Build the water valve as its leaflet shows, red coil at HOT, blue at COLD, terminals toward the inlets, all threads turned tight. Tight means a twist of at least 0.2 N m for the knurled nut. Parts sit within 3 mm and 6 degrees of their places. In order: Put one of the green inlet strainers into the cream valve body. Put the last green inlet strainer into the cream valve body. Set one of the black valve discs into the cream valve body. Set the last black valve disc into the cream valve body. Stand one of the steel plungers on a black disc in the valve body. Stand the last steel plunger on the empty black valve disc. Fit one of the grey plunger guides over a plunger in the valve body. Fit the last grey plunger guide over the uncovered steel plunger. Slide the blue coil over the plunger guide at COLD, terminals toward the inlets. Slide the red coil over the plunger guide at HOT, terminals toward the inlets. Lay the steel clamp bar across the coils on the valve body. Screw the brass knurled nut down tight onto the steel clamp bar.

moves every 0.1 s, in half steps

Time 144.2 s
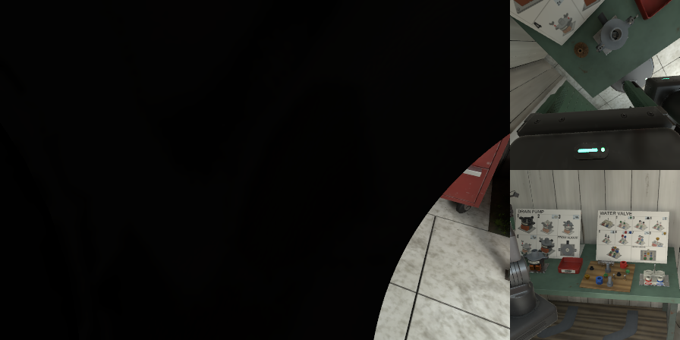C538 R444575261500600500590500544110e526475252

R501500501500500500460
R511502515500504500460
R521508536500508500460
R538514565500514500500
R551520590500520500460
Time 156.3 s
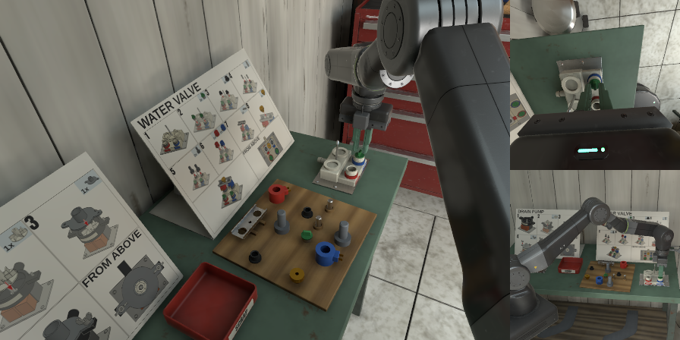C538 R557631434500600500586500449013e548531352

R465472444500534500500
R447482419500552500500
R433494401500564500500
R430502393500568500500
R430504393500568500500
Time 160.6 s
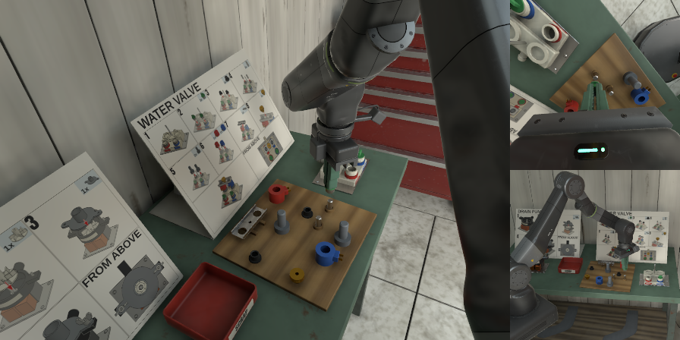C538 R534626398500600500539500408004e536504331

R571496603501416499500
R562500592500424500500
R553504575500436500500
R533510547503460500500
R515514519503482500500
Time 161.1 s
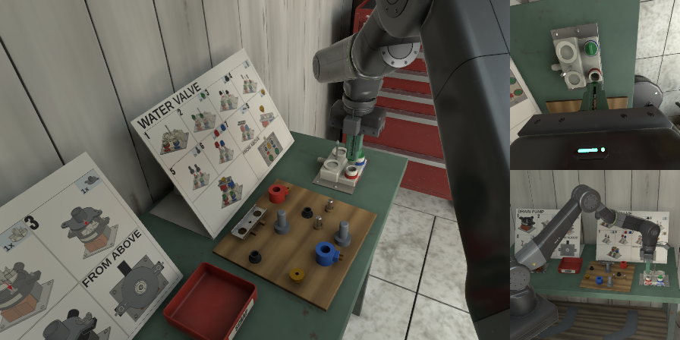C538 R550627421500600500586500448004e544517343

R503510503
R499506499500498500500
hold
hold
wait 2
R499506499
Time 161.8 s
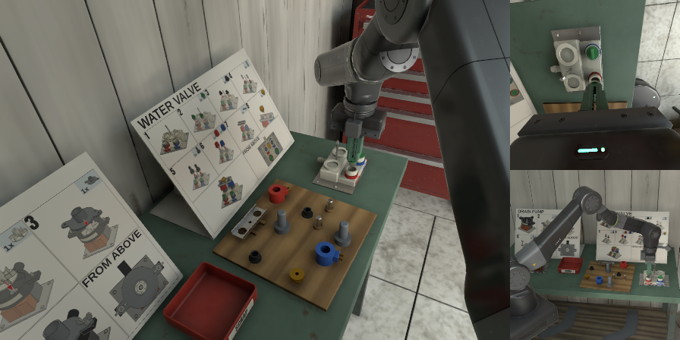C538 R550629421500600500587500451004e544519344

R500512497
R500512497
R500510497
R500512497
R500516497
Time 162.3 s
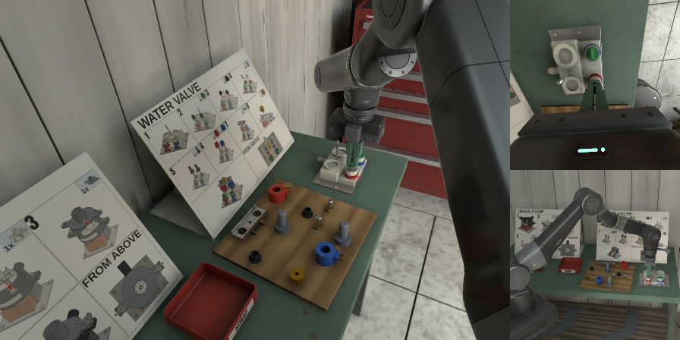C538 R550633421500600500587500451004e544521346

R499516499
R499512499
hold
hold
R500500497501500499510
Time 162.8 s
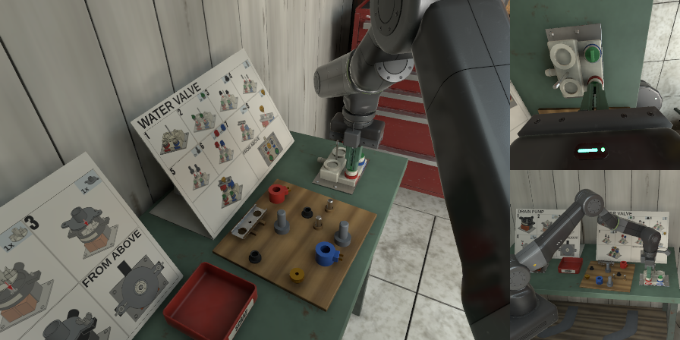C538 R550635422500600500587500451004e544522347

R500500497501500499509
R500500497500500500500
hold
hold
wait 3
R500482497
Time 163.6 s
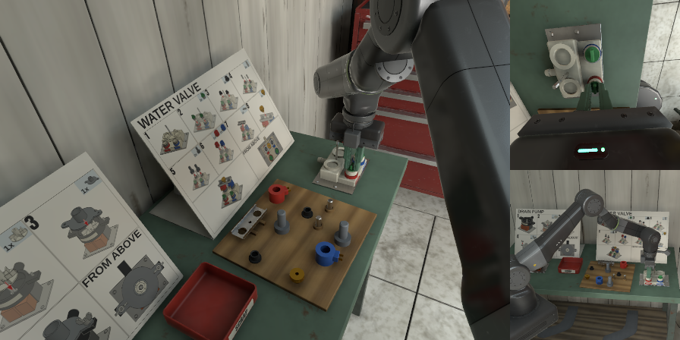C538 R550636422500600500587500451013e544522347

R497468494500500500520
R478466477500496500500
R454478455500492500500
R432492435500490500500
R420506422500488500500
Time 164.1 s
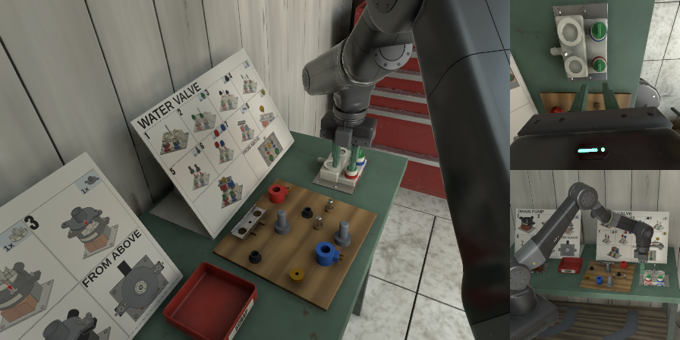C538 R541630413500600500589500455033e539514340

R417514416500486500500
R420516419500486500500
R430516431500488500500
R447518446500490500500
R469518469
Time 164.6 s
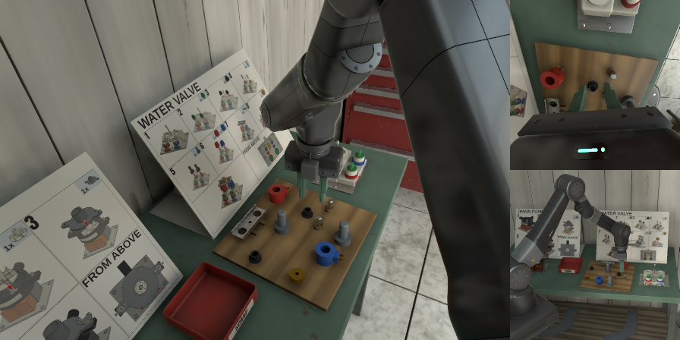C538 R522635394500600501594500466033e527507331

R487516485
R497510494
R501504499
hold
R501500499
